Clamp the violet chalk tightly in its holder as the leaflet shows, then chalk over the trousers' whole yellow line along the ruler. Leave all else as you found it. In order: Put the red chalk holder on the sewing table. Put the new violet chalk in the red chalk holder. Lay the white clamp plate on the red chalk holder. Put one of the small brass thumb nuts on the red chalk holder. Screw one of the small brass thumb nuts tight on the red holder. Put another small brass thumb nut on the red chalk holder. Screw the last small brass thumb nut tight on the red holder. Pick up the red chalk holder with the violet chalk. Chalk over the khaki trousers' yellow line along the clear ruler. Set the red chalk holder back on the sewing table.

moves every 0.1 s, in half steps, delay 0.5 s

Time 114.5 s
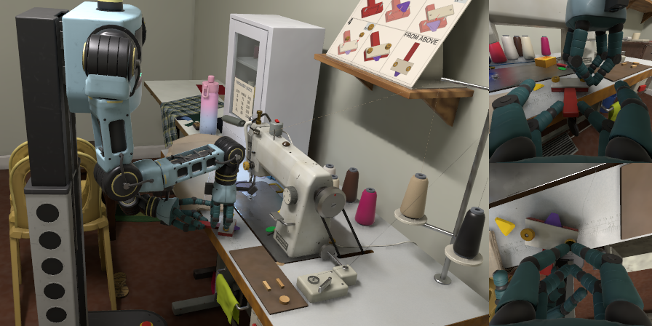C522 R496673553495600501492501400001t518491630i519508630m481504630r481495630e433622515 L484676563598508484484500401112t519570629i519441632m481483631r481518631e404621623

R500504498t500523487i500468477m500468476r500532476
R500502498t500516491i500475485m500477484r500524484
R500498498t500504498i500492496m500495496r500506496
R498496498500492500500t500494501i500505501m500509501r500492501
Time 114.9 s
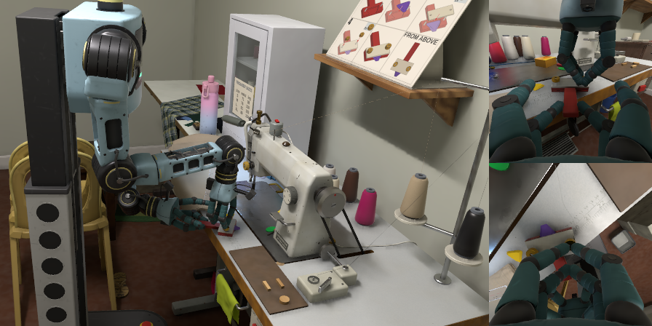C522 R496673554495600502461500408001t519491630i519508630m481504630r481495630e431621519 L484676563598508484484500401112t519570629i519441632m481483631r481518631e404621623

R499494492500452500500t500493501i500508501m500510501r500490501
R497494486500408500500t500492502i500509502
R499496482500374500500t500496501i500506501
R502498478502362500500t500499500i500502500e548500419
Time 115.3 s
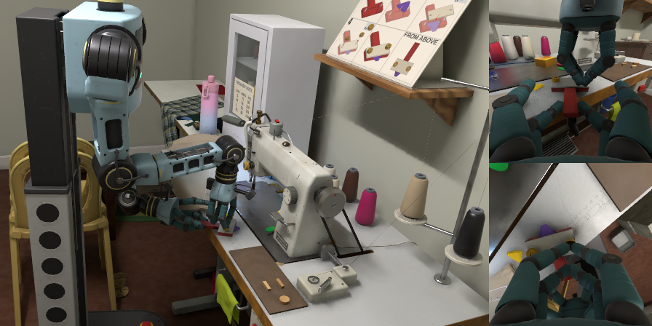C522 R496673554495600502461500408001t519491630i519508630m481505630r481495630e431621519 L484676563598508484484500401112t519570629i519441632m481483631r481518631e403621623

R506500478502358502500e556496418
R509500481500358502500m500501500
R513500483500356500500
R515500487500356500500
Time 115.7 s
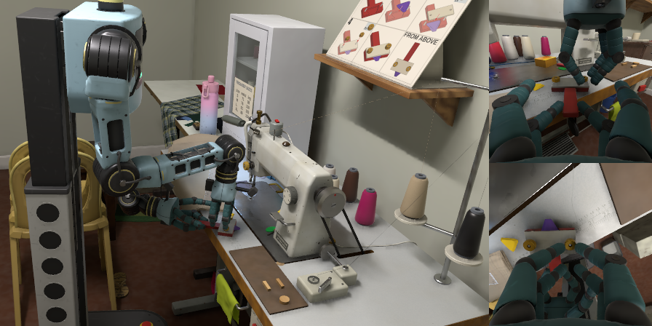C522 R496672553495600499504499400015t519484631i519516631m481514631r481485631e434622512 L484676563598508484484500401112t519570629i519441632m481483631r481518631e403621623

R519500491500358500500
R520500495500358502500
R520500501500358502500
R520498505500358502500
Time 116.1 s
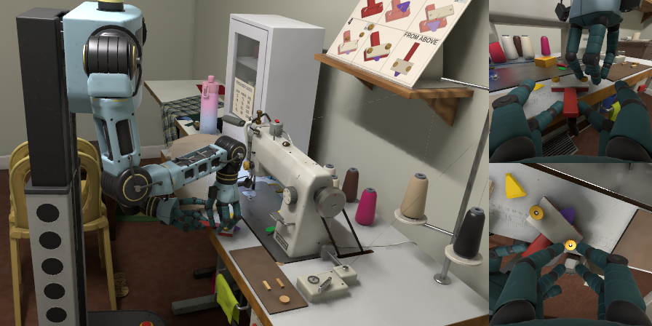C522 R498672549497600495578499438015t519484631i519516631m481515631r481485631e444621499 L484676563598508484484500401112t519570629i519441632m481483631r481518631e403621623

R517498511502358500500
R515498515502356500500
R511500517500356500500
R507500519500358500500
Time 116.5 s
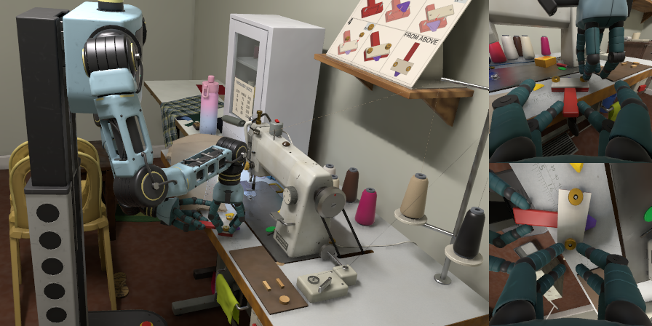C522 R501672548501600494600500508015t519484631i519516631m481516631r481485631e452618492 L484676563598508484484500401112t519570629i519441632m481483631r481518631e403621623

R503498520500358500500
R498498522500358502500
R494498522500356502500
R490498521500356500500
